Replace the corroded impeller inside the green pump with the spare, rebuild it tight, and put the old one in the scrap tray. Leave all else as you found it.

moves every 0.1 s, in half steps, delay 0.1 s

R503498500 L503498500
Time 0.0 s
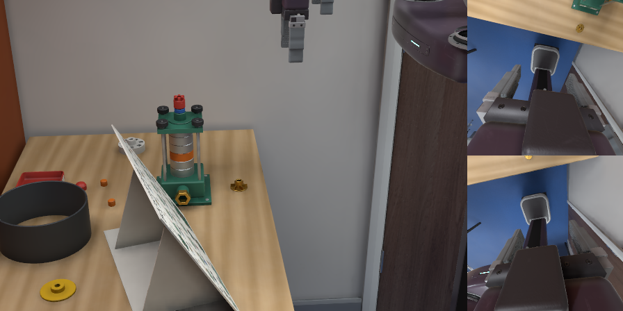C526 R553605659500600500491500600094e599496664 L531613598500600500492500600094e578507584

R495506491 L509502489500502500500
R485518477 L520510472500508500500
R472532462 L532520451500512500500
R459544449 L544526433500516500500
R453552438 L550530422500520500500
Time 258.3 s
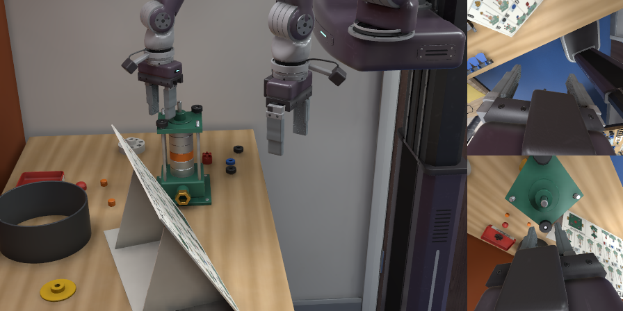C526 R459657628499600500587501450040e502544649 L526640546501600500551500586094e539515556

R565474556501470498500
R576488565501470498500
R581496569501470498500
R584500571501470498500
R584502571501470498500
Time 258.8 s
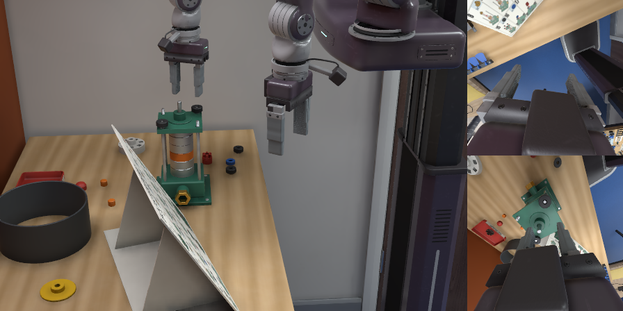C526 R477652643499600500597501476047e508531656 L526640546501600500551500586094e539515556

R581508569501470498500
R576518568501468498500
R566536559501466498500
R553556546501466498500
R537578530501466498500
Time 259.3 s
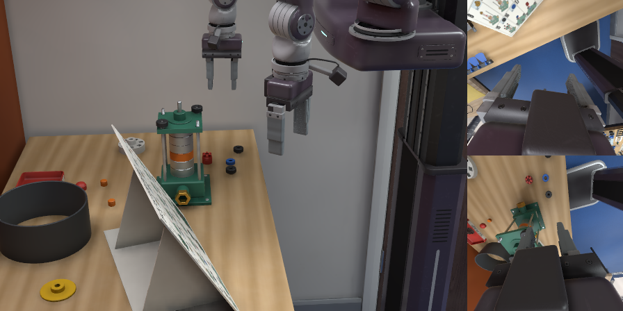C526 R496657659500600500600500506047e508533663 L526640546501600500551500586094e539515556

R520590516500468500500e460584498
R509598508500468500500
R503600503500470500500
R502600501500472503500
R502600501500472503500
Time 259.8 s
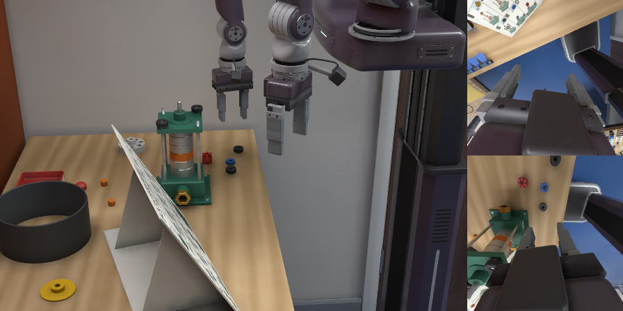C526 R500683662501600500594499535047e500558662 L526640546501600500551500586094e539515556

R500594500499474502500
R500586500499476502500
R499564502500482503500
R500540500500488503500
R500520500499494502500
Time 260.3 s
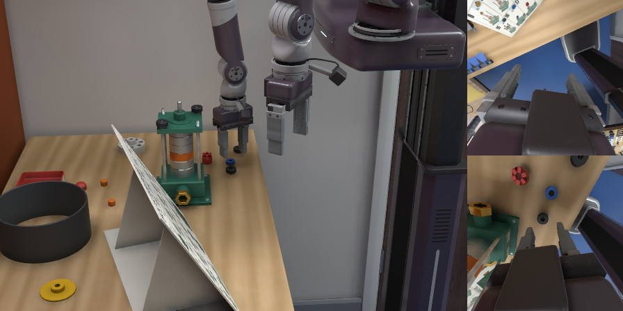C526 R500705662500600500585500553047e498578662 L526640546501600500551500586094e539515556

hold
R502502501500500500500
hold
hold
hold
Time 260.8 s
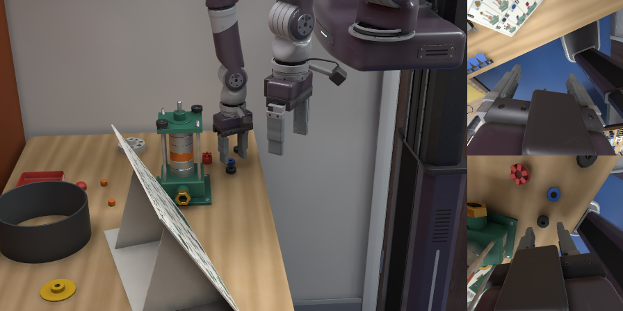C526 R500707662500600500584500555047e499579662 L526640546501600500551500586094e539515556

hold
R496510505500500500494
R491524508
R492532506
R497534503
R502528501
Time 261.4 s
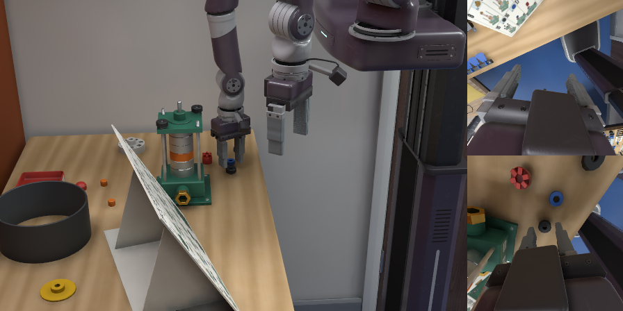C526 R499712663501600500584499555041e499586663 L526640546501600500551500586094e539515556

R502518501
R500508500
hold
hold
R502498501499500502460
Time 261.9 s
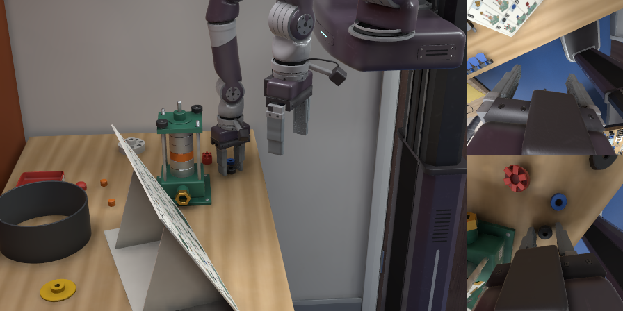C526 R499716663500600500584500555041e499589663 L526640546501600500551500586094e539515556

R502500501
hold
hold
hold
hold
R502478501
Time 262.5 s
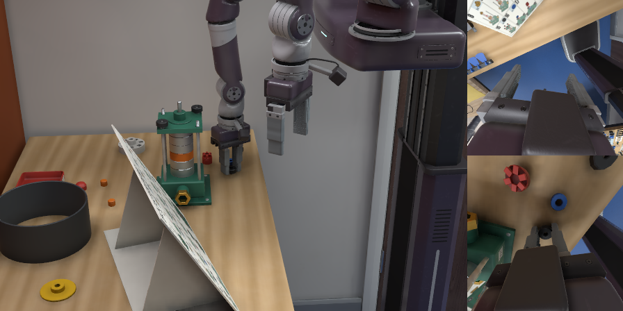C526 R499716663500600500584500555027e499589663 L526640546501600500551500586094e539515556

R502454501500498500500
R503434503501488498500
R503422503501478498500
R502408501501470498500
R502400501500466500500
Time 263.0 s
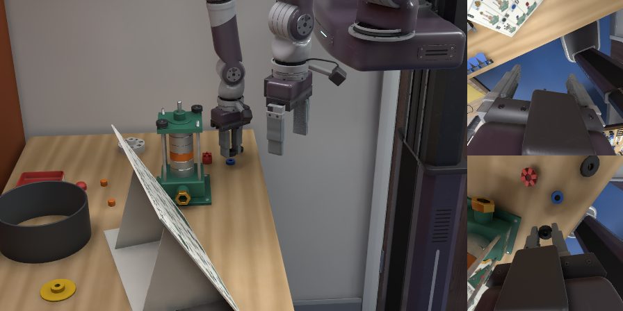C526 R498698663499600500575500566027e498571663 L526640546501600500551500586094e539515556

R504398501501464498500
R504400501501464498500
R500402500500464497500
R496408499500466497500e516412505 Le502500501
R483418496501466498500e512422502 Le503500503
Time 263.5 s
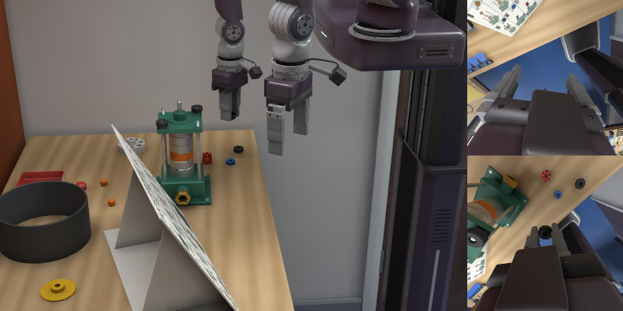C526 R498672663500600500550501587027e503545664 L526640546501600500551500586094e539515556

R469432490501464498500e520440501
R456448485501464498500e521462499 Le498500499
R441460478500464500500e508480496
R426476473500464500500
R416490470500464500500
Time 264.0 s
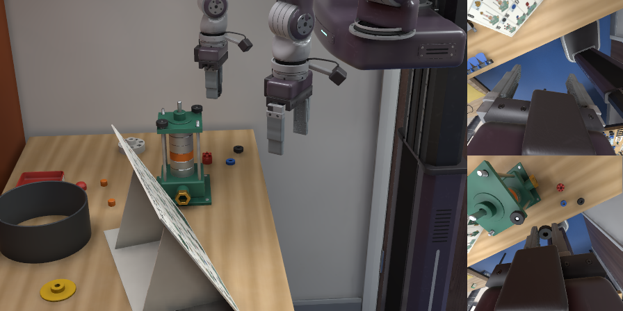C526 R484660658500600500519500598027e505536663 L526640546501600500551500586094e538515556

R410496468499464502500
R407496468499464502500
R412496469499466502500
R420496471499470502500
R440498479499476502500
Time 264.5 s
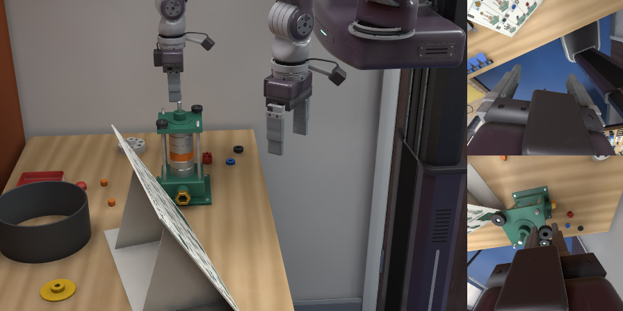C526 R460659650501600500487500599027e498544660 L526640546501600500551500586094e539515556

R460498488499484502500
R479498494
R493498499
hold
hold
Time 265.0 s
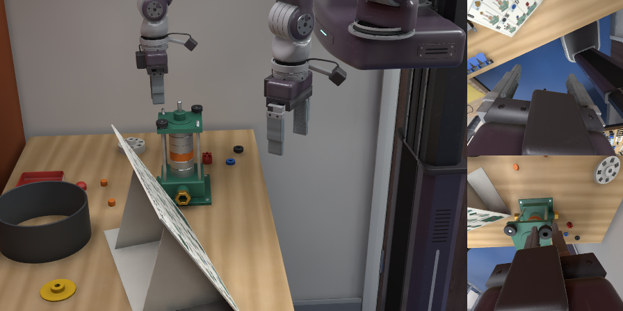C526 R454659648500600500480500598027e496548660 L526640546501600500551500586094e539515556

R502498501500498500500
hold
hold
hold
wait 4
R513506503
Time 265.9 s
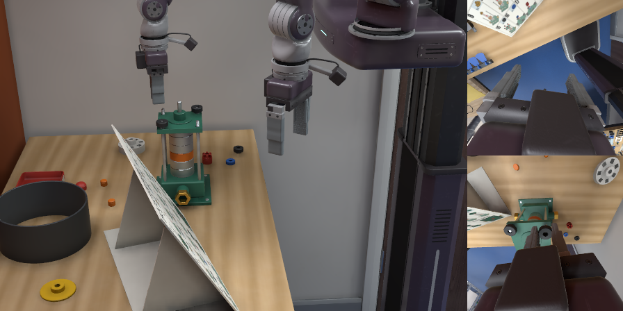C526 R454659647500600500479500598027e496548660 L526640546501600500551500586094e539515556

R520514504
R515514504
R506512502
R502512501
R502514501
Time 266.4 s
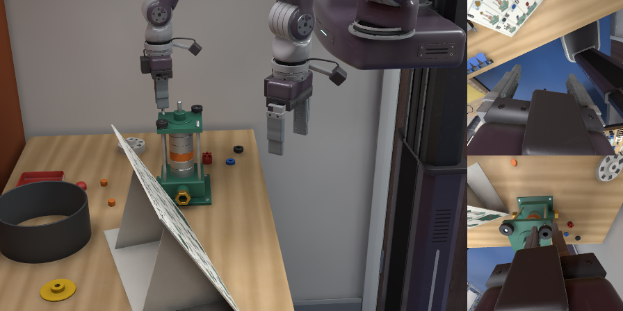C526 R456663648501600500479500598027e496550659 L526640546501600500551500586094e539515556

R503514503
R503512503
R503506503
hold
hold
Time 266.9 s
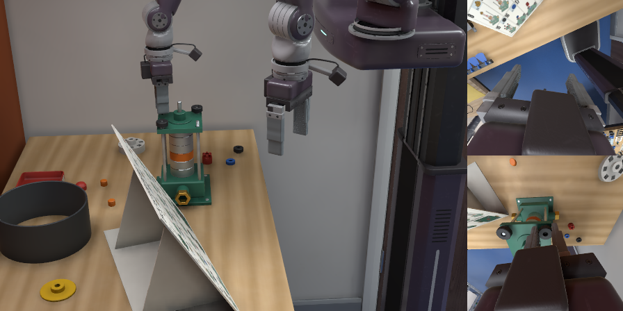C526 R456666648500600500479501598027e496551659 L526640546501600500551500586094e539515556

R503502503500546500500
R503502503500590500500
R503502503500606500500
R503502503500608500500
R503502503500610500500
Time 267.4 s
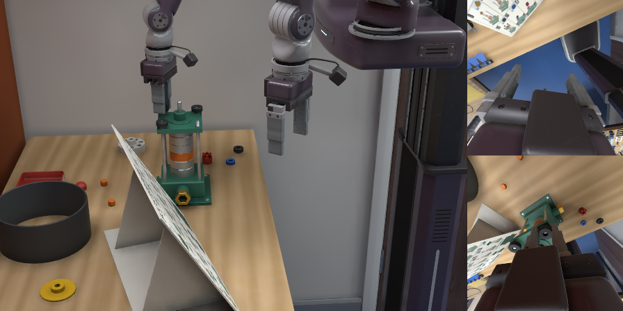C526 R456666648500600500548500588027e496551659 L526640546501600500551500586094e539515556

R502502501500610500500
R503502500498610499500
R503502500498610499500
R502502501498610499500
R500502500498610499500
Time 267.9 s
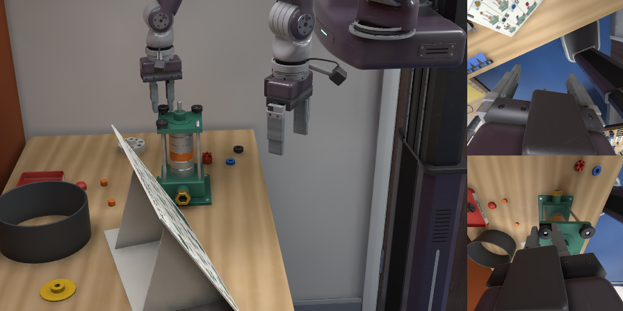C526 R457666648500600500600500506027e496551659 L526640546501600500551500586094e539515556

R500502500500610500500
R500502500500610500500
R500502500498610499500
R500502500500594500510
R497502500500520500500
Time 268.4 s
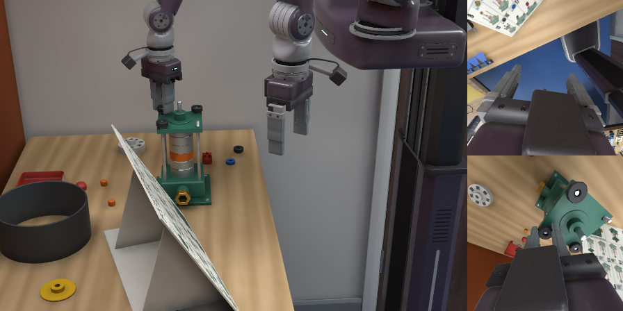C526 R457666648500600501563500422037e496552659 L526640546501600500551500586094e539515556

R500500500499438502500
R502496501499398502500
R503496503500390500500
R503498503500390500500
R502498501500388500500
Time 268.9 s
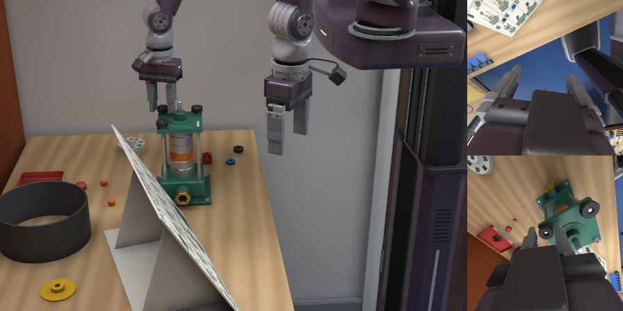C526 R456666648500600500600500491037e496552659 L526640546501600500551500586094e539515556

R502498501500388500500
R502498501500390500500
R502498501500390500500
R503498503500390500500
R503500503500390500500
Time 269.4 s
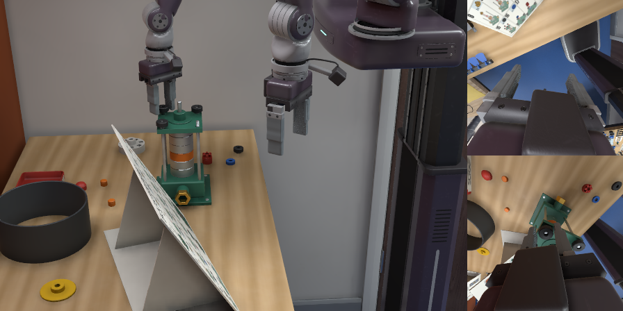C526 R456666648500600500559500581037e496552659 L526640546501600500551500586094e539515556

R502500501500390500500
R502498501500388500500
R502498501500390500500
R503498503500388500500
R503498503500390500500
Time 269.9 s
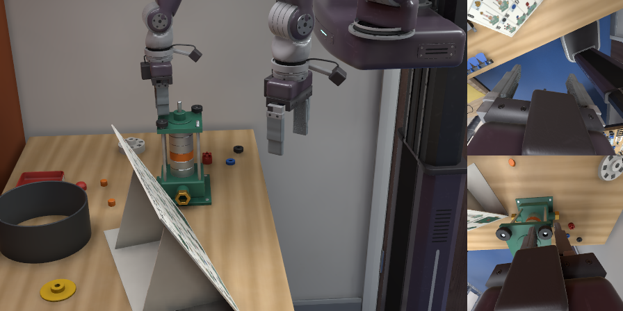C526 R456666648500600500461500592037e496552659 L526640546501600500551500586094e539515556

R503498503500388500500
R502498501500388503500
R502500501500390503500
R503498503500390500500
R502498501500390500500
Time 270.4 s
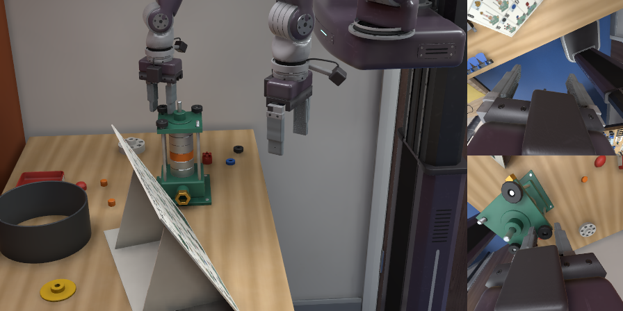C526 R457666648500600500401500514037e496552659 L526640546501600500551500586094e539515556

R502498501500390500500
R503500503502388501500
R503498503502390501500
R502498501500388500500
R502498501499390502500
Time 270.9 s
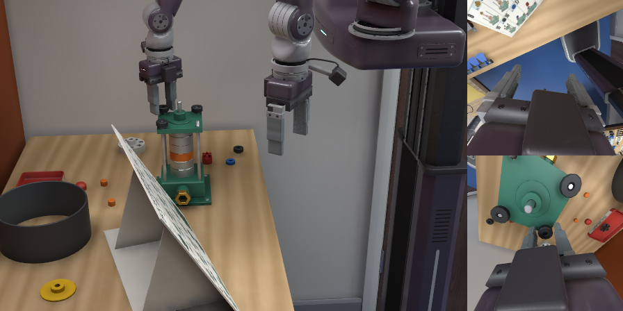C526 R456666648500600501437501422037e496552659 L526640546501600500551500586094e539515556

R502498501499390502500
R502498501500404500483
R500498503500480500500
R503498503500562500500
R503498503500604500500
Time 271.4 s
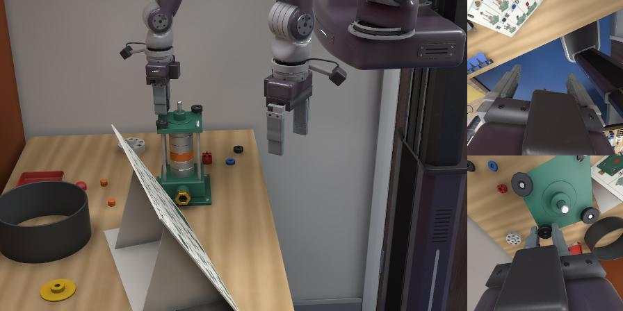C526 R456666648500600500470500404028e496552659 L526640546501600500551500586094e539515556

R502498501500612500500
R502498501500612500500
R502498501500612500500
R502498501500612500500
R502498501500610500500
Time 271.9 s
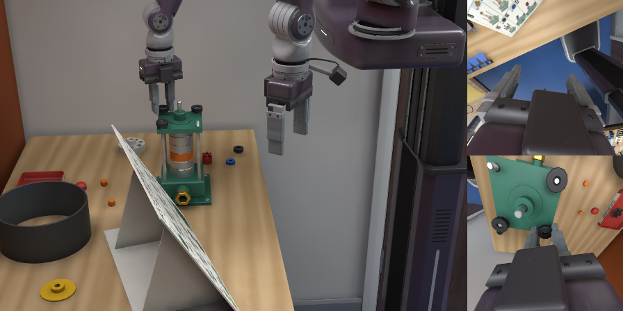C526 R457666648500600501403500477028e496552659 L526640546501600500551500586094e539515556

R502498501500612500500
R500498500499612502500
R500498500499612502500
R500498500499610502500
R499498502497610500500
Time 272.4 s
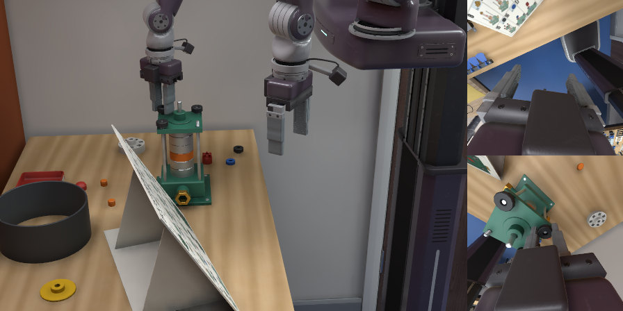C526 R457666648500600501430500572028e496552659 L526640546501600500551500586094e539515556

R499498502497610500500
R499498502500610500500
R499498502500612500500
R499498502499610502500
R499498502499610502500
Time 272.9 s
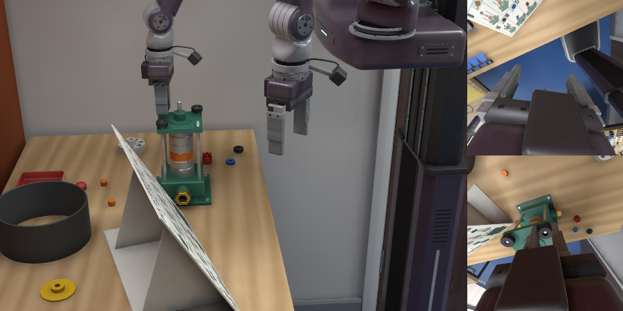C526 R457666648501600500524500597028e496552659 L526640546501600500551500586094e539515556

R497498503499612502500
R497498503499610502500
R499498504499610502500
R499498504499612502500
R499498504499612502500
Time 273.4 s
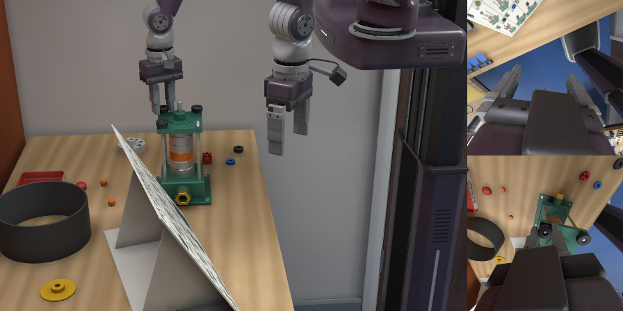C526 R457666647500600500596500528028e496552659 L526640545501600500551500586094e539515556

R499498504499610502500
R499498504500612500500
R499498504500612500500
R502498504500612500500
R502498504500604500500
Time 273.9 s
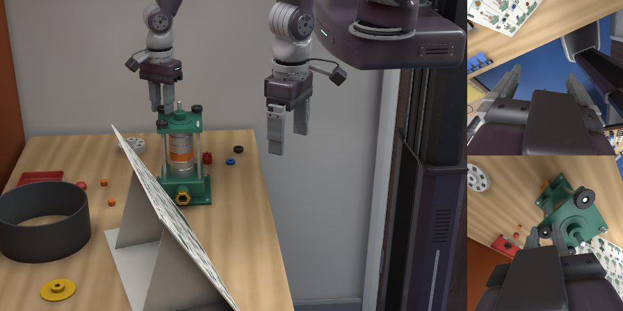C526 R456666648500600500574500433028e496552659 L526640546501600500551500586094e539515556

R502498504500566500500
hold
hold
hold
R502498504500454500510
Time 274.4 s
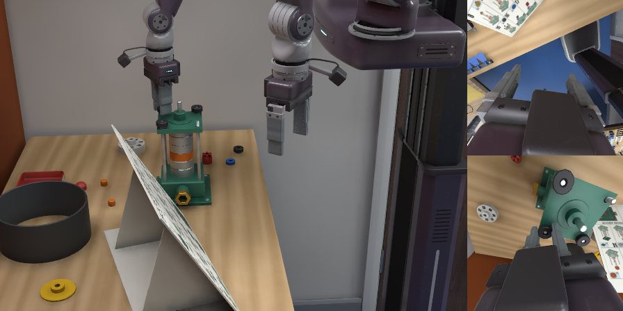C526 R456666648500600500551500414028e496552659 L526640546501600500551500586094e539515556

R502498504500408500509
R503498503500388500500
R502500501500388500500
R502500501500390500500
R502498501500390500500
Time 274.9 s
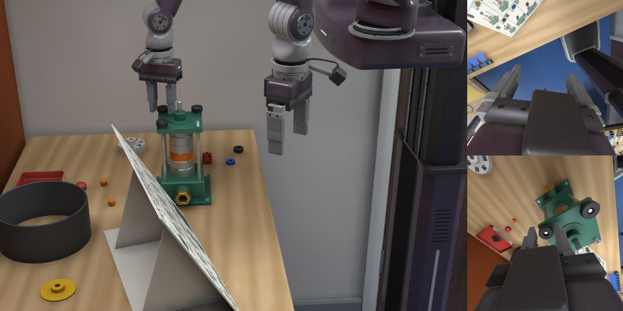C526 R456667648500600500600500491037e496553659 L526640546501600500551500586094e539515556

R503498503499388502500
R503498503499390502500
R503498503500388500500
R502498501500388500500
R502498501500390500500
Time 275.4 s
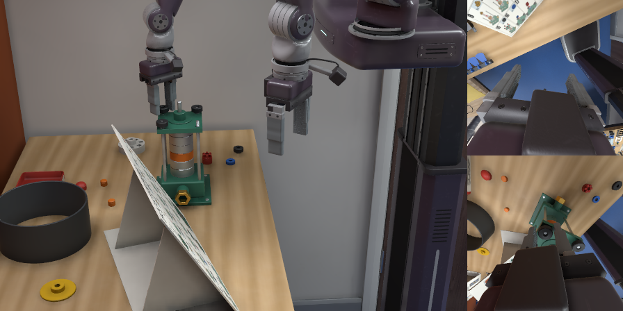C526 R456666648500600500558500581037e496552659 L526640546501600500551500586094e539515556

R502498501502390501500
R502498501502388501500
R503498503500388500500
R503498503500390500500
R502500501500390500500
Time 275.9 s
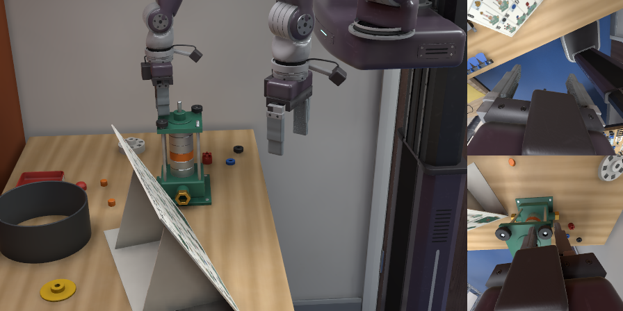C526 R456666648500600500461500592037e496552659 L526640546501600500551500586094e539515556

R502500501500388500500
R502498501500390500500
R503498503502388501500
R503498503500390503500
R503498503500390500500
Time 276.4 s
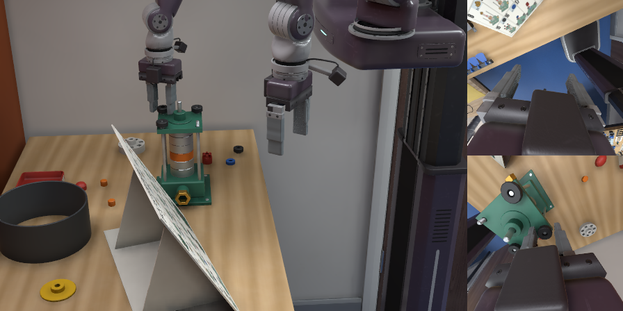C526 R457667648500600500401500514037e496552659 L526640546501600500551500586094e539515556

R502498501500390500500
R502498501500388500500
R502498501500390500500
R502498501499390502500
R502498501499388502500
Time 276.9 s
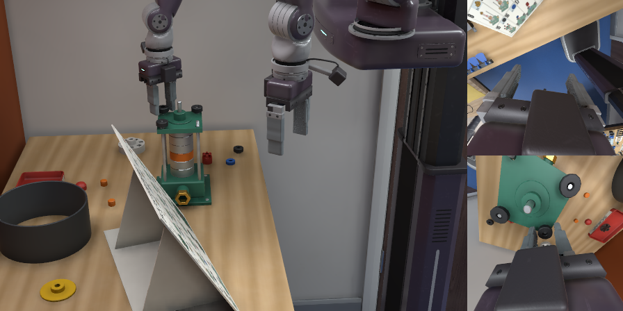C526 R456667648500600500436500423037e496553659 L526640546501600500551500586094e539515556

R502498504502388501500
R500498503502404501483
R502498501500480500500
R503498503500564500500
R503500503499604502500
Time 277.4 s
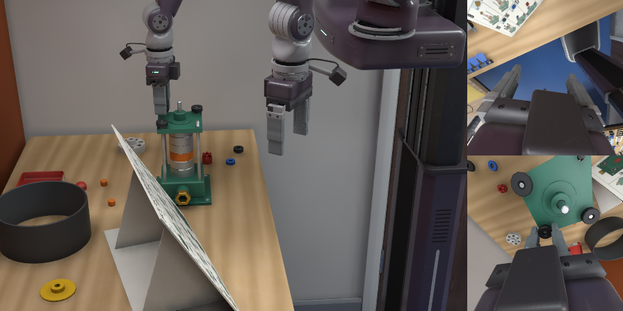C526 R456666648500600501470501404027e496553659 L526640546501600500551500586094e539515556

R503500503497612500500
R502498501498612499500
R502498501498610499500
R502498501500610500500
R502498501500610500500
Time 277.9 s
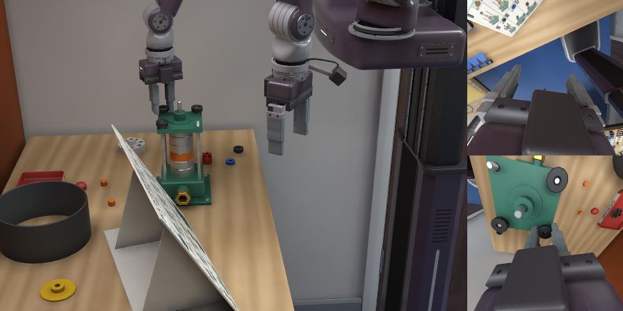C526 R457667648500600500403500476027e496552659 L526640546501600500551500586094e539515556

R500498500500612500500
R500498500498612499500
R500498500498610499500
R500498500498612499500
R499498502498612499500
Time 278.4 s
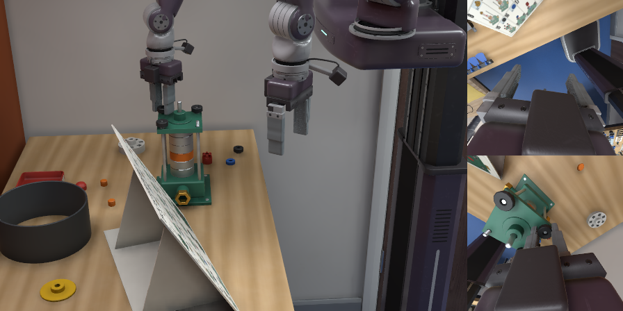C526 R457667648500600500430500571027e496553659 L526640546501600500551500586094e539515556

R499498502498612499500
R499498502499612502500
R499500502499612502500
R499498502499612502500
R497498503499610502500
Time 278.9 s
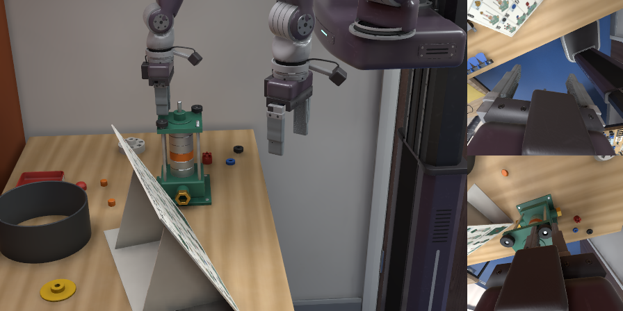C526 R457667648500600500525500597027e496553659 L526640546501600500551500586094e539515556

R497498503499610502500
R497498503499610502500
R497498503499610502500
R499498504499612502500
R499498504499612502500
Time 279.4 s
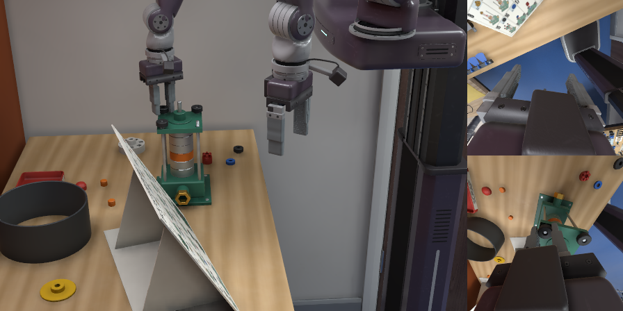C526 R457667647500600500596500529027e496553659 L526640545501600500551500586094e539515556

R499498504499612502500
R499498504500612500500
R501498506500610500500
R501498506500610500500
R502498504500602500500
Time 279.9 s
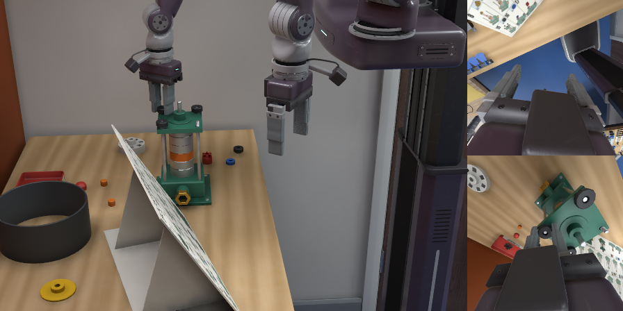C526 R456667648500600500574500433027e496553659 L526640546501600500551500586094e539515556

R502498504500566500500
R502498504500524500500
hold
hold
R502498504500454500510
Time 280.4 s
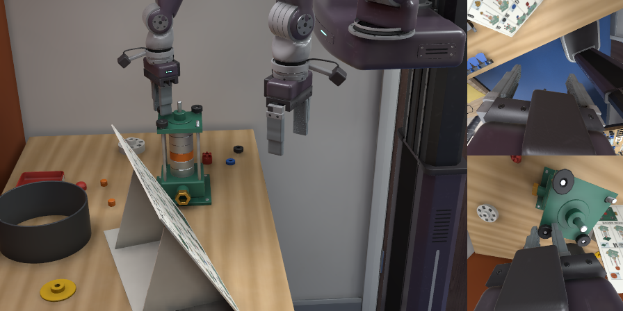C526 R456667648500600500551500414027e496553659 L526640546501600500551500586094e539515556

R502498504500408500509
R503498503500388500500
R503500503500388500500
R502500501499390502500
R502498501499388502500
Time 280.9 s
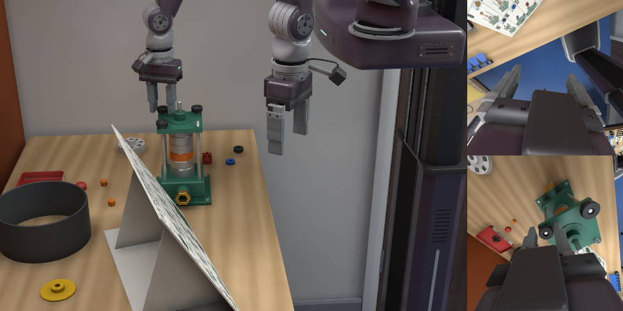C526 R456667648500600500600500491036e496553659 L526640546501600500551500586094e539515556

R502498501500388500500
R502498501500390500500
R502498501500390500500
R503498503500388500500
R503498503500390500500
